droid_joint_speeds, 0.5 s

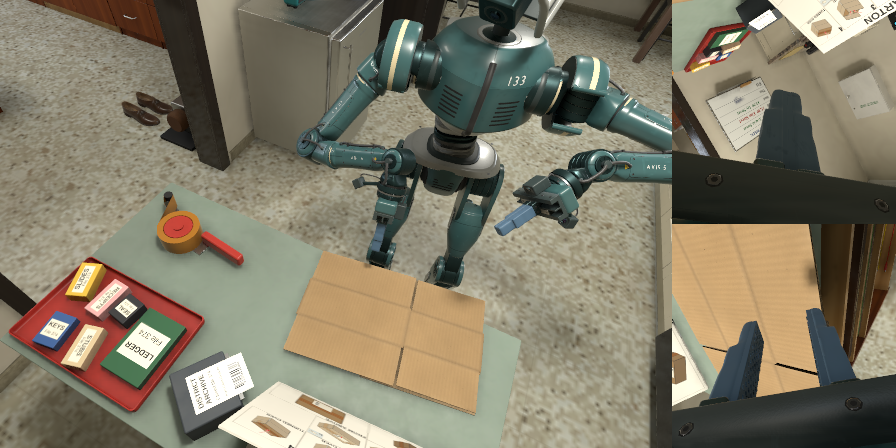R joints 29 33 -47 130 20 -102 -33, 423 -140 96, 54 1 -84, -84 0 -54, 34. L joints 97 63 -92 134 45 -35 11, 468 88 315, 68 -63 -37, 68 36 64, 0. Torso joints 475. Base. Camera 1011 -109 893, -60 -14 -79, -30 95 6

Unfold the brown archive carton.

[-0.05, 0.02, -0.04, -0.10, -0.06, 0.15, -0.01, 0.69, -0.49, -0.25, 0.01, -0.45, -1.12, 0.73, -0.61, 1.00, 0.000, 0.000, 0.000, 0.000]
